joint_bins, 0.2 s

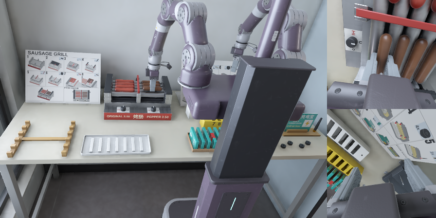R joints 0 28 29 82 0 41 -59, 494 -185 1101, 1 0 -100, 87 -50 1, 94. L joints 18 34 47 75 0 24 72, 435 310 969, 0 0 -100, 100 0 0, 21. Torso joints 884. Base. Camera -786 457 1610, 83 -16 -53, -12 -99 10

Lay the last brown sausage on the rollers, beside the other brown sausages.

128 128 128 128 128 128 128 255 128 132 128 125 128 126 128 49 128 128 128 128
